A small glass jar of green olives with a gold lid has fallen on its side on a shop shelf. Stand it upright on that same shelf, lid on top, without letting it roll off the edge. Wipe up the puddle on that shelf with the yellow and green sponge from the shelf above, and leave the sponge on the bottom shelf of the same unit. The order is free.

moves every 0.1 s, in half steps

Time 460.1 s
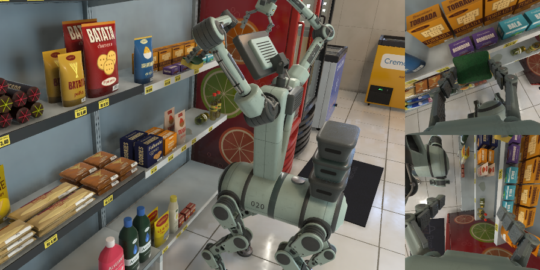C523 R561553695461592494426472562116e650549708 L494578654446574540559500580075e506535547

R500550500e502546503 L500550500e498542501
R500548500e502544503 L500546500e498542501
R500542500e501542502 L500542500e498540501
R500540500e500540500 L500540500e500540500
R500540500e500540500 L500540500e500540500
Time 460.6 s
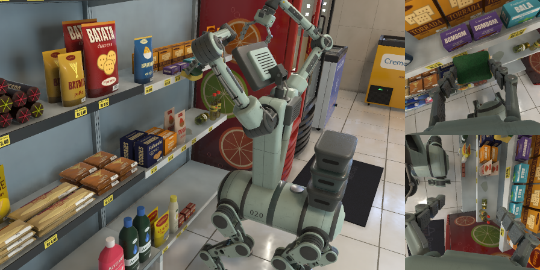C523 R561566695461592494426472562116e650561709 L494590654446574540559500580075e506547547

R500538500e500538500 L500538500e500540500
R500538500e500538500 L500538500e500538500
R500538500e500538500 L500536500e500538500
R498538501e500538500 L500538500e500538500
R500536500e499538498 L500536500e501538502
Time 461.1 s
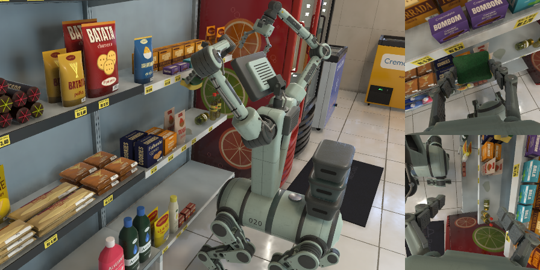C523 R560577695461592494426472562116e650572709 L494601654446574540559500580075e506558547

R500538500e499538498 L500536500e501540502
R500540500e500540500 L500540500e500540500
R500542500e501540502 L500542500e500540500
R500540500e500540500 L500540500e500540500
R500536500e499540498 L500538500e500540500
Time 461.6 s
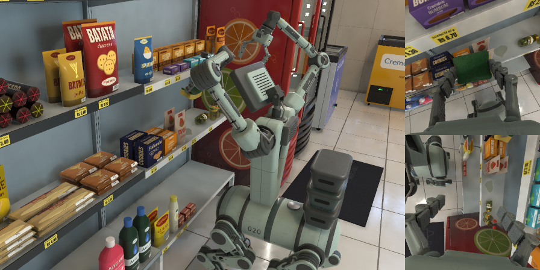C523 R560588695461592494426472562116e650583709 L494612654446574540559500580075e506569547

R500536500e499538498 L500538500e500540500
R500534500e499536498 L500532500e503538501
R500526500e497530495 L500524500e503534501
R500514500e498518497 L500514500e503520501
hold
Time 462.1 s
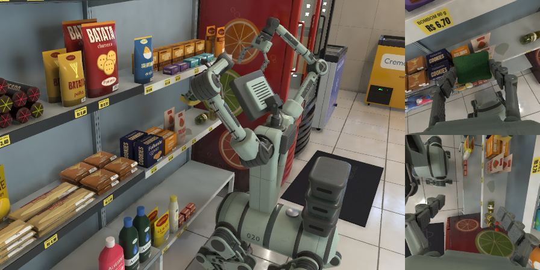C523 R560594695461592494426472562116e650592708 L494619654446574540559500580075e506578547

hold
hold
hold
hold
L511518517499500498500
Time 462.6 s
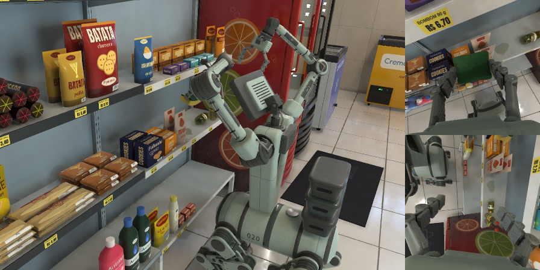C523 R560594695461592494426472562116e650592708 L494619654446574540559500580075e506578547

L523538535498498497500
L533556553494498494500
L538566561496498493500
L540572567496498493500
L540572567494498492500
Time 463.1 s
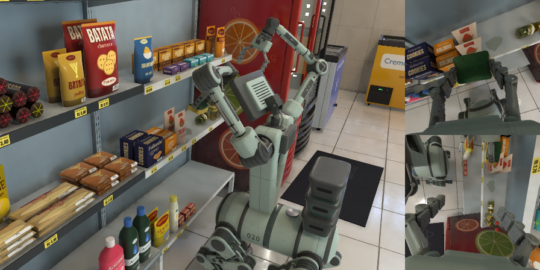C523 R560594695461592495426472562116e650591708 L504636670450579535558501582075e507576566

L537574567494496492500e511504592
L530576567497496492500e513510592
L526576567497494492500e511520592
L521578568496494491500e508530591
L512580569496494491500
